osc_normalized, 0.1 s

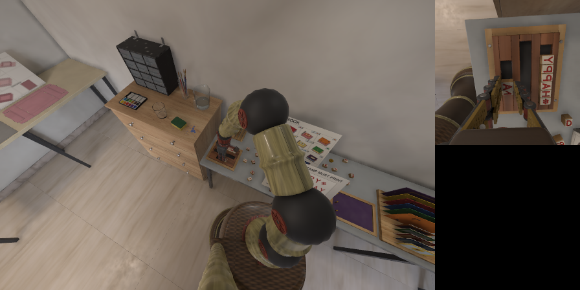R 478 214 69, 0 0 -100, 94 -34 0, 25. Base. Camera 44 203 960, 50 6 -86, 12 -99 0

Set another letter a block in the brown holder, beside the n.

[0.000, -0.004, 0.000, 0.000, 0.000, 0.000, 0.69, 0.000, 0.000, 0.000]
